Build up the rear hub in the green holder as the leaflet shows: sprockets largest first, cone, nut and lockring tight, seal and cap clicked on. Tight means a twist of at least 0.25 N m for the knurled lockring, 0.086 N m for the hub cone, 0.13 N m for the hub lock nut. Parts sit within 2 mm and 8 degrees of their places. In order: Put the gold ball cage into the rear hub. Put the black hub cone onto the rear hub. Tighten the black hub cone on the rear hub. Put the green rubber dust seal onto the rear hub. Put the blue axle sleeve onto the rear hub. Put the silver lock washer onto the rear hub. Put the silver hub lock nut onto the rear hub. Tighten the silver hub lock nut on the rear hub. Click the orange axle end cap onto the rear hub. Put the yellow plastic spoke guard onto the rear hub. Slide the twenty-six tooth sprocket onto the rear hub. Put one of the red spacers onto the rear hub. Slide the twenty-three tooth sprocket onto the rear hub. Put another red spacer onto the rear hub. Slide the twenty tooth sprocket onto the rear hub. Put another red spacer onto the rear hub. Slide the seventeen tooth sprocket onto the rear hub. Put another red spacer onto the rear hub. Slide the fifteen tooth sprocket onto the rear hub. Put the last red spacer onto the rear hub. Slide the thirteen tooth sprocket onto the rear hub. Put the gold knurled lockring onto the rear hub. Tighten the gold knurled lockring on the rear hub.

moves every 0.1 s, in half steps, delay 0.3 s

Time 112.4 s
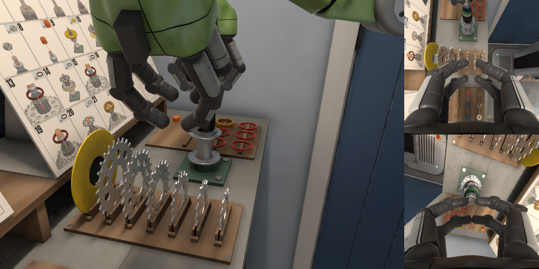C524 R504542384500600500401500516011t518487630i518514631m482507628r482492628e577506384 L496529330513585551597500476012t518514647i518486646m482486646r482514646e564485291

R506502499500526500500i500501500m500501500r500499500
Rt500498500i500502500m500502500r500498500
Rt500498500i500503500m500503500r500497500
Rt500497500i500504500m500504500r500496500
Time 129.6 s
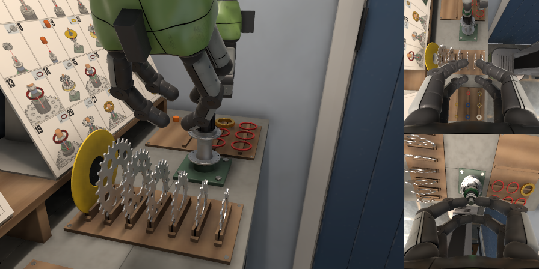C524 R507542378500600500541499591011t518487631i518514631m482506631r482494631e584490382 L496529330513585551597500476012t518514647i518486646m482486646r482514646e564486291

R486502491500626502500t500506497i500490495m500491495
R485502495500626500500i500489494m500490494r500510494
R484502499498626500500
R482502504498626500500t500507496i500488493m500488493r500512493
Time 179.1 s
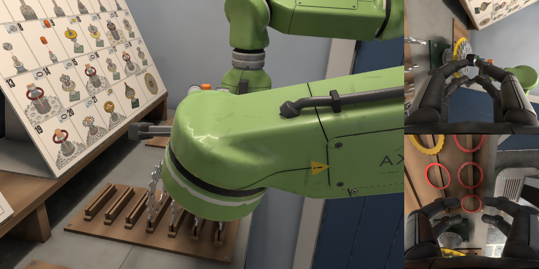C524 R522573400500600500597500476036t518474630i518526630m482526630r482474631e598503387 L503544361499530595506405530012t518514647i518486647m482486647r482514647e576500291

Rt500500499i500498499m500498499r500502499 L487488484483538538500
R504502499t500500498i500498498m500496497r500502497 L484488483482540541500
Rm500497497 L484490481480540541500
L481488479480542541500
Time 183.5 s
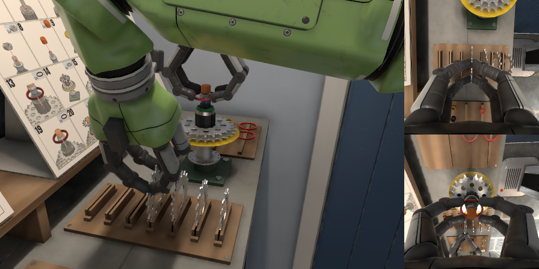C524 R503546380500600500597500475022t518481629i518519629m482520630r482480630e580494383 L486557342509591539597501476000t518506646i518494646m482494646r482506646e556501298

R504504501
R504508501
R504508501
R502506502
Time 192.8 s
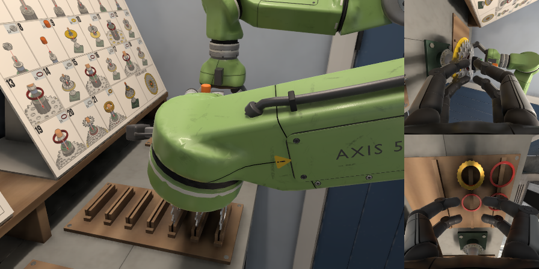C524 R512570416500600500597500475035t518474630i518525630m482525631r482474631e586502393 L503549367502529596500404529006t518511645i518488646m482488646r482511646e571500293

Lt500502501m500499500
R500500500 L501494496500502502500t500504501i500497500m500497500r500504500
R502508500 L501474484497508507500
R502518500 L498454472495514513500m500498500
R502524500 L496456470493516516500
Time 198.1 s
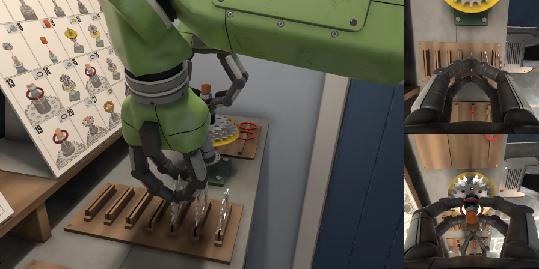C524 R503547380501600500597500475022t518481629i518519629m482520630r482480630e580494383 L494560341508594533597500475000t519506646i518494646m482494646r482506646e563502297

R502502500
R502506502
R502508502
R502506502
R502504500
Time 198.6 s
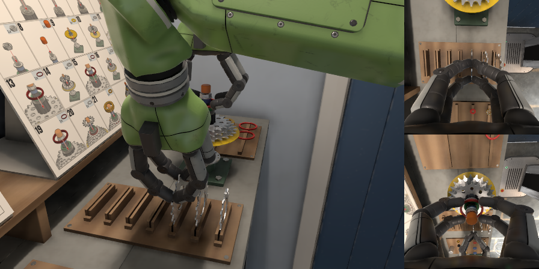C524 R503547380500600500597500475022t518481629i518519629m482520630r482480630e580494383 L494560341508594533597500475000t519506646i518494646m482494646r482506646e563502297

R502506500
R502506500
R502508500
R502516500
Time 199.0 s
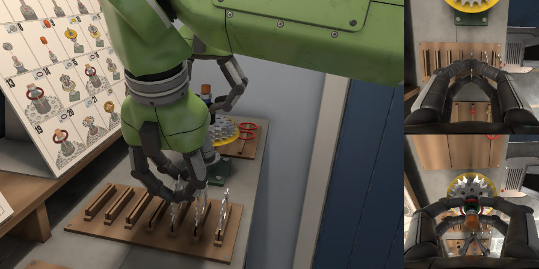C524 R503549380500600500597500475022t518481629i518519629m482520630r482480630e580495383 L494560341508594533597500475000t519506646i518494646m482494646r482506646e563502297

R504526499
R504522499
R502512500
R502502500i500499500m500499500r500501500
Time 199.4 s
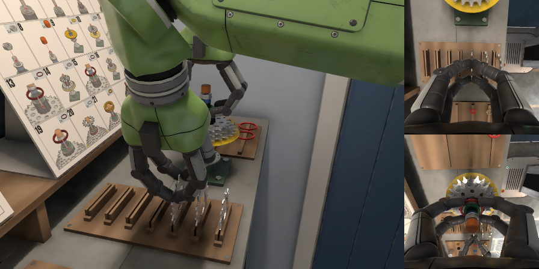C524 R503552380500600500597500475022t518481629i518519629m482520630r482480630e580497383 L494560341508594533597500475000t519506646i518494646m482494646r482506646e563502297

R502498500t500499500i500501500m500501500r500499500
Rt500498500i500502500m500502500r500498500
Rt500497500i500503500m500503500r500497500
Rt500497500i500503500m500503500r500497500
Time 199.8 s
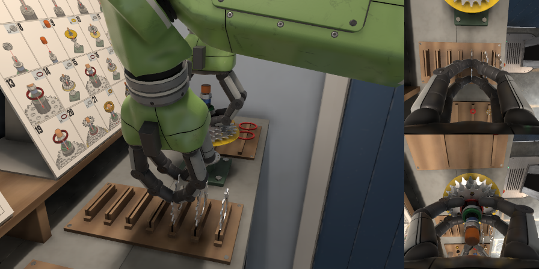C524 R503554380500600500597500475023t518481629i518519629m482520630r482480630e580497383 L494560341508594533597500475000t519506646i518494646m482494646r482506646e563502297

Rt500496500i500504500m500503500r500496500
Rm500503500
Rt500497501i500503501r500498501
R502494502r500499501 L502494502
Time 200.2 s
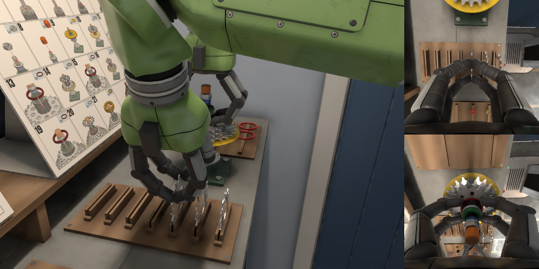C524 R503554380500600500597500475030t518477629i518523629m482523630r482477630e580497383 L494560341508594533597500475000t519506646i518494646m482494646r482506646e563502297

R502470502r500499501 L504468507
R504442501 L505436513
R506428511e496480501 L508416517e491474508
R510428527m500501501e498464509 L508414519502498498500e493488506
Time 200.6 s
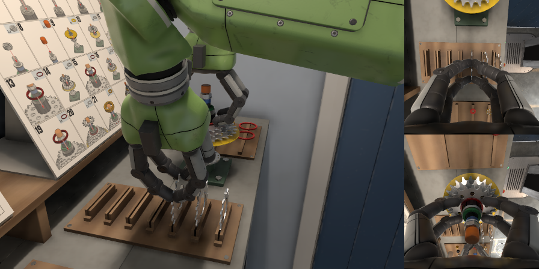C524 R503552380500600500597500475035t518474630i518525630m482525630r482475631e580496383 L494558341508594533597500475000t519506646i518494646m482494646r482506646e563501298

R515438550 L506434517503494493500
R519450572 L501456514505488485500
R522468587 L498474511511480473500
R523476591 L496474509515470466500
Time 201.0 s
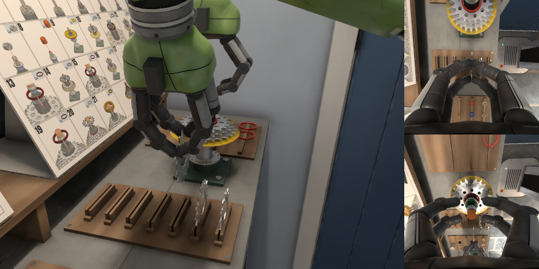C524 R505538385499600500597501475035t518474630i518526630m482526631r482474631e581490385 L495542345508594534597500477000t519506646i518494646m482495646r482506646e562497299

R523488579 L498474509518464459500
R517492560 L500474510520462457500
R511496532 L502474510520462459500
L502474510518462459500
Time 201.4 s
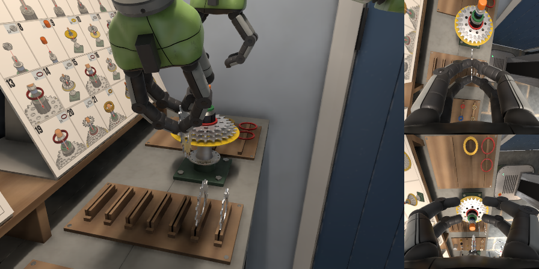C524 R509533403500600499597500475035t518474630i518526630m482526631r482474631e584487390 L495536348521587545598479495000t519506646i518494646m482495646r482506646e556491299

L504478511518464459500
L504480511518464459500
L506484511518462459500
L507486513518462459500
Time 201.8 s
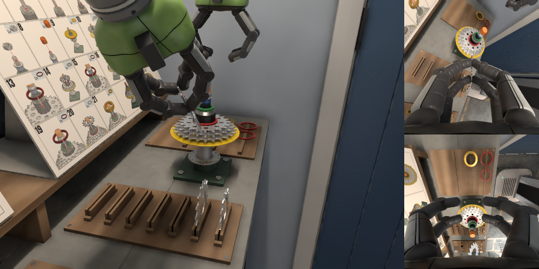C524 R510532407500600500597500475035t518474630i518526630m482526631r482474631e584487391 L495531351530572562586451515000t519506646i518494646m482495646r482506646e552487296

L509490514519464461500
L512492516519466463500
L513494522517466464500
L514496528517466462500
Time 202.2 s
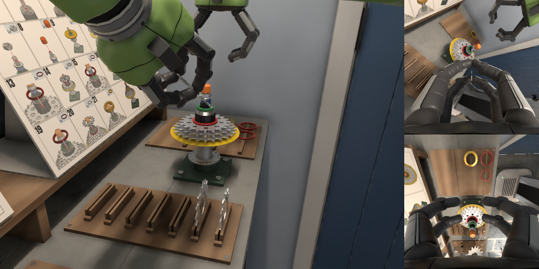C524 R510533407500600500597500475035t518474630i518526630m482526631r482474631e584487391 L496528354530554578562427527000t519506646i518494646m482495646r482506646e554487294

L517504533518466459500
L519510533519466461500
L518512527517466464500
L517512523515468466500
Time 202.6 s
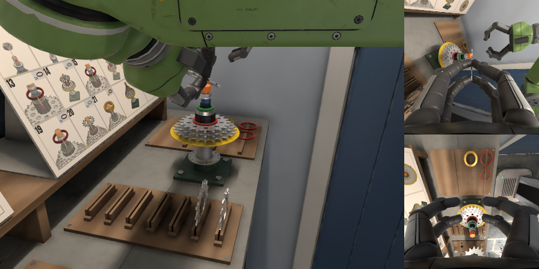C524 R510532407500600500597500475035t518474630i518526630m482526631r482474631e584487391 L499527360521535591529409529000t519506646i518494646m482495646r482506646e560489293

L515510521509476476500
L512508526503484485500
L512510536493492495500
L513514544487498499500
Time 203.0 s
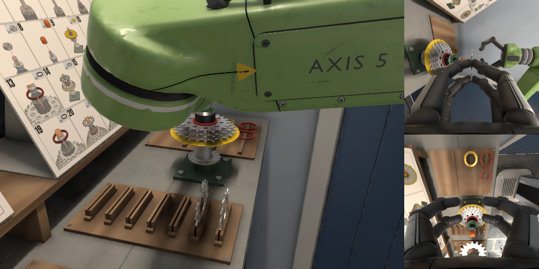C524 R510532407500600500597500475035t518474630i518526630m482526631r482474631e584487391 L501529366508525597504403524000t519506646i518494646m482495646r482506646e568493292

L508508531490500502500
hold
hold
L502498498500500500500
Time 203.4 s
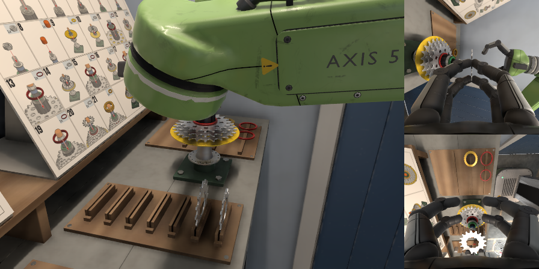C524 R510533407500600500597500475035t518474630i518526630m482526631r482474631e584487391 L502532373507530595502405530000t519506646i518494646m482495646r482506646e571493294

hold
L502500500
L502510502500502500500
L502522502500504500500
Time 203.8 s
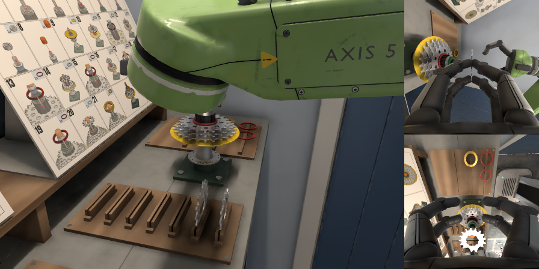C524 R510532407500600500597500475035t518474630i518526630m482526631r482474631e584487391 L502532372507531595502405530000t519506646i518494646m482495646r482506646e571493294

L502536502500504500500
L502544500
L502544502
L502538502
